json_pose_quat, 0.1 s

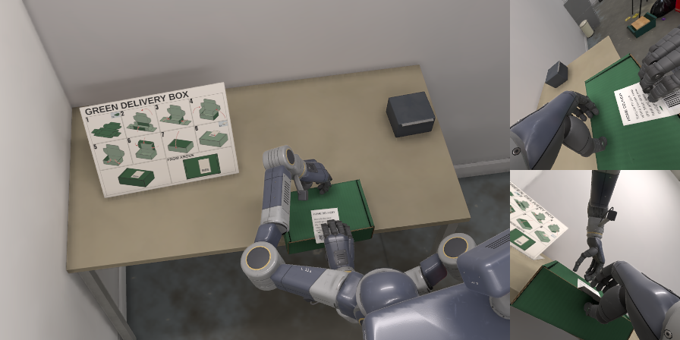R 414 292 882, 78 10 -61, 61 7 79, 31, tips 15 24 124, 21 69 125, 4 70 125, -12 70 121, -28 72 109. L 545 324 894, 0 9 -100, -36 93 8, 45, tips 15 -17 124, 22 -75 125, 4 -77 125, -12 -77 122, -28 -79 109. Base. Camera -417 431 2539, 54 3 -84, -2 -100 -5
{"right": {"position": [0.414, 0.292, 0.882], "rotation": [0.290, 0.596, 0.672, 0.329], "gripper": 0.031, "thumb": [0.015, 0.024, 0.124], "index": [0.021, 0.069, 0.125], "middle": [0.004, 0.070, 0.125], "ring": [-0.012, 0.070, 0.121], "little": [-0.028, 0.072, 0.109]}, "left": {"position": [0.545, 0.324, 0.894], "rotation": [0.006, -0.181, 0.983, 0.043], "gripper": 0.045, "thumb": [0.015, -0.017, 0.124], "index": [0.022, -0.075, 0.125], "middle": [0.004, -0.077, 0.125], "ring": [-0.012, -0.077, 0.122], "little": [-0.028, -0.079, 0.109]}, "base": [0.000, 0.000, 0.000]}

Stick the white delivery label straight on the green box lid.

{"right": {"position": [0.415, 0.292, 0.882], "thumb": [0.015, 0.023, 0.124], "little": [-0.028, 0.073, 0.109]}, "left": {"position": [0.556, 0.327, 0.889], "rotation": [0.006, -0.183, 0.982, 0.047], "gripper": 0.048, "index": [0.020, -0.078, 0.125], "middle": [0.003, -0.081, 0.127], "ring": [-0.012, -0.078, 0.122], "little": [-0.028, -0.080, 0.109]}}
